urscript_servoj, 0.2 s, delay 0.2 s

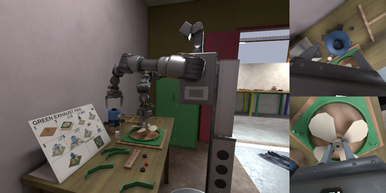R joints 88 -4 -113 103 -68 -7 123, 400 3 94, 0 0 -100, -95 30 0, 35. L joints 98 -7 -112 49 -66 17 -70, 664 -8 225, 15 -13 -98, -65 -76 0, 110. Torso joints 789. Base. Camera 50 949 459, 34 -93 -14, -94 -34 0
servoj([1.5384, -0.0638, -1.9738, 1.7908, -1.1852, -0.1164, 2.1448]) # right
rq_move(174) # right
servoj([1.7124, -0.1273, -1.9485, 0.8575, -1.1569, 0.3045, -1.2136]) # left
rq_move(0) # left
set_torso([0.789])
set_base([0.000, 0.000, 0.0000])

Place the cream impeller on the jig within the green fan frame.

servoj([1.5244, -0.0659, -1.9814, 1.7723, -1.1794, -0.1237, 2.1286]) # right
rq_move(255) # right
servoj([1.7105, -0.1304, -1.9526, 0.8470, -1.1554, 0.3105, -1.2193]) # left
set_base([0.000, 0.000, 0.0001])
